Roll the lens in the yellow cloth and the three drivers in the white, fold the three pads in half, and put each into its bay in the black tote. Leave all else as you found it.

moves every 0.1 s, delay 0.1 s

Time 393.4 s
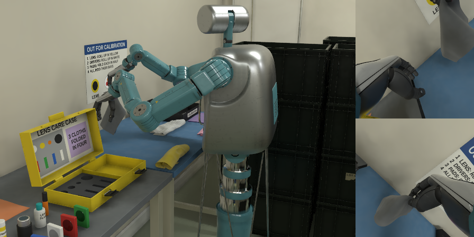C515 R425599749495600502406495533000t516541623i524556625m504555625e507585772 L419620701495600502593505463040t515481624i521426626m504426626e472599628

hold
hold
hold
hold
hold
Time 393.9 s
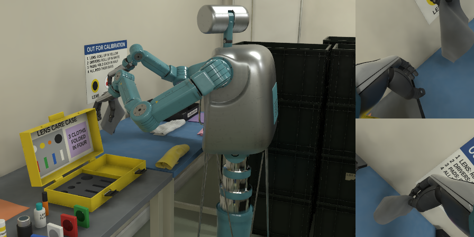C515 R425599749495600502406495533000t516541623i524556625m504555625e507585772 L419620701495600502593505463040t515481624i521426626m504426626e472599628

hold
hold
hold
hold
hold
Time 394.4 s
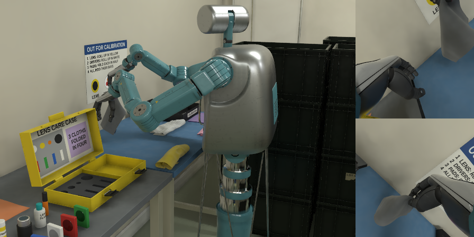C515 R425599749495600502406495533000t516541623i524556625m504555625e507585772 L419620701495600502593505463040t515481624i521426626m504426626e472599628

hold
hold
hold
hold
hold
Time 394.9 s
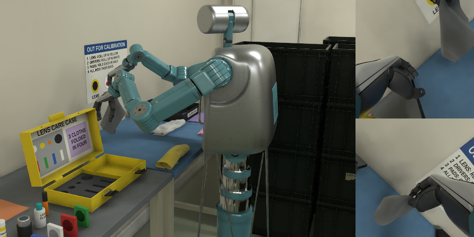C515 R425599749495600502406495533000t516541623i524556625m504555625e507585772 L419620701495600502593505463040t515481624i521426626m504426626e472599628

hold
hold
R501500500500497500500 Lt500501500m500499500
R503499500500493500500 L501500499t500502500i500498500m500498500
R504499500500491501500 Lt500503500i500497500m500496500
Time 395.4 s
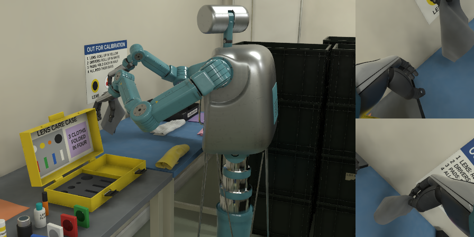C515 R425599749495600501405495530000t516541623i524556625m504555625e507586773 L419620701495600502593505463040t515481624i521426626m504426626e472599628

R504499500500489501500 L501500499t500502500i500498500m500498500
R505499501500488500500 L502500499t500505500i500496500m500495500
R506498501500487500500 Lt500502500i500499500m500499500
R506498500500485501500 L502501500t500506500i500494500m500494500
R506499500500484501500 L502501499t500501500i500498500m500499500
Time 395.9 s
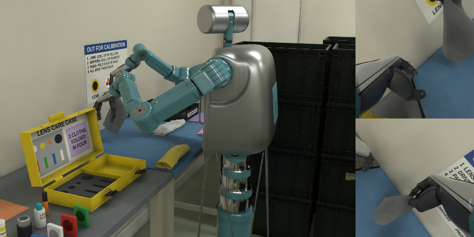C515 R428598749494600501401494508000t516541623i524556625m504555624e510587777 L420620700495600502593505463049t515485624i521421626m504421626e472600627

R507499500500483501500 L503500499t500506500i500493500m500494500
R507498501499482501500 L503500499t500502500i500498500m500498500
R507498501499482500500 L502500499t500507500i500494500m500493500
R507498500500482500500 L502500499t500503500i500498500m500498500
R507498500500482501500 L502500499t500507500i500493500m500493500
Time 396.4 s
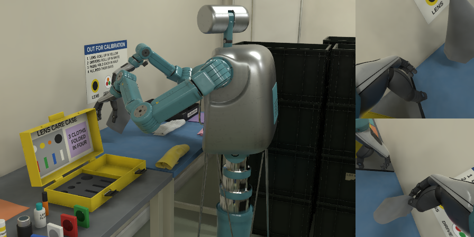C515 R432597749493600498403492476000t517542623i524556625m504554624e514588783 L422621700495600502593505463063t515492625i521414626m504414626e473600627

R507499501499482501500 L503500499t500503500i500497500m500497500
R507499501499483500500 Lt500508500i500493500m500492500
R507499501500483500500 L502500499t500504500i500497500m500497500
R507498500500484501500 L502500499t500508500i500492500m500492500
R506498500499485500500 L502500499t500504499i500496499m500496499
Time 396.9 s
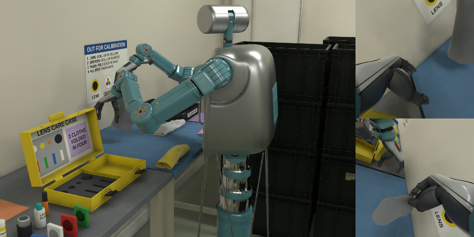C515 R435596749492600495416491446000t517542623i524556625m504554624e515588786 L423621699495600502593505463078t515500625i521407626m504407626e473601626

R506499501499486500500 L502500499t500507499i500493499m500492499
R505499500499487500500 Lt500504500i500496500m500496500
R504499500500489500500 L501500499t500506500i500496500m500495500
R503498500500490500500 L501500499t500501500m500499500
R503499500500492500500 L501500499t500503500i500498500m500497500
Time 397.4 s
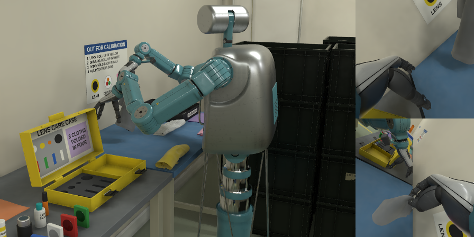C515 R438596749493599492432490428000t517542623i524556625m504554624e515587786 L424621699495600502593505463095t515508624i521398626m504398625e473601625

R502500500500495500500 L501500500
R501500500
R501500500500499500500
hold
R500500500
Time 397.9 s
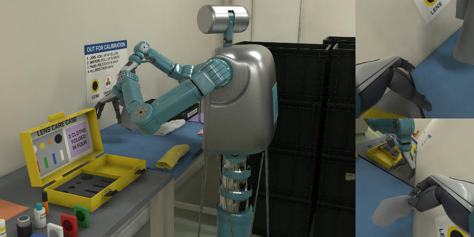C515 R439596749493599492437490423000t517542623i524556625m504554624e515586786 L424621699495600502593505463096t515511623i521396625m504396625e473601625

hold
hold
hold
hold
hold
B495498499
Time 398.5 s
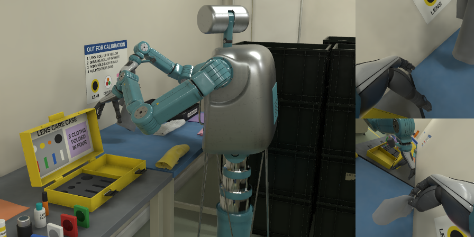C515 R439596749493599492437490423000t517542623i524556625m504554624e515586786 L424621699495600502593505463096t515511623i521396625m504396625e473601625

B484494496
B472489493
B462485491
B454483489
B447481488
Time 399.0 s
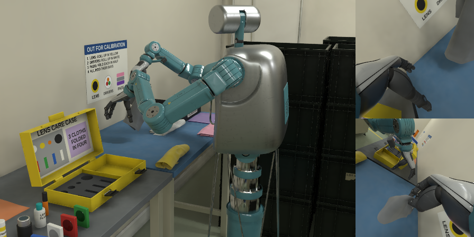C515 R455596753493599492435490425000t517542623i524556625m504554624e529586788 L439621703495600502592505461096t515511623i521396625m504396625e484601628

B443479487
B442478486
B444479486
B448480488
B454482489
